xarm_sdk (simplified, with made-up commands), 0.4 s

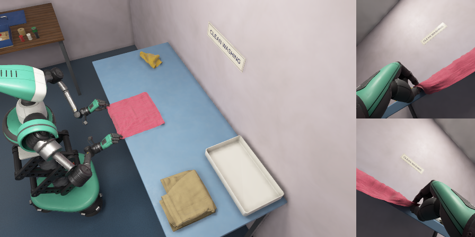R 484 -157 804, 91 0 -42, 42 0 91, 0, tips 15 40 123, 16 54 124, 7 45 64, -10 43 57, -22 42 51. L 485 161 803, 91 0 -42, -42 0 -91, 0, tips 15 -41 123, 17 -51 124, 7 -45 63, -10 -43 56, -22 -42 51. Base. Camera 356 -1274 2320, 28 57 -77, 91 -42 2
right.set_servo_cartesian([484.3, -157.3, 804.5, 115.1, -0.1, 90.2])
right.set_gripper_position(0)
right.move_thumb(14.9, 40.3, 123.2)
right.move_index(16.4, 54.5, 124.4)
right.move_middle(6.7, 45.2, 63.6)
right.move_ring(-10.2, 42.8, 56.5)
right.move_little(-21.8, 41.5, 51.4)
left.set_servo_cartesian([485.2, 161.4, 802.9, -114.6, 0.1, -89.7])
left.set_gripper_position(0)
left.move_thumb(14.6, -41.3, 122.6)
left.move_index(17.4, -50.8, 123.6)
left.move_middle(6.8, -45.4, 63.1)
left.move_ring(-9.9, -42.7, 56.3)
left.move_little(-22.3, -41.8, 51.1)
base.move(0.0, 0.0, 0.0)

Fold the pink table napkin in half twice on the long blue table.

right.set_servo_cartesian([484.4, -157.4, 804.4, 115.1, -0.1, 90.2])
right.set_gripper_position(75)
right.move_thumb(15.3, 30.4, 124.2)
right.move_index(15.5, 63.1, 125.4)
right.move_middle(6.7, 43.0, 69.9)
right.move_ring(-10.1, 40.7, 62.8)
right.move_little(-21.4, 39.1, 59.2)
left.set_servo_cartesian([485.4, 161.4, 803.0, -114.5, 0.0, -89.7])
left.set_gripper_position(85)
left.move_thumb(14.7, -30.5, 124.7)
left.move_index(14.7, -64.2, 125.6)
left.move_middle(5.8, -44.6, 70.9)
left.move_ring(-9.9, -41.1, 63.6)
left.move_little(-21.2, -39.5, 58.9)
base.move(0.1, 0.0, 0.0)
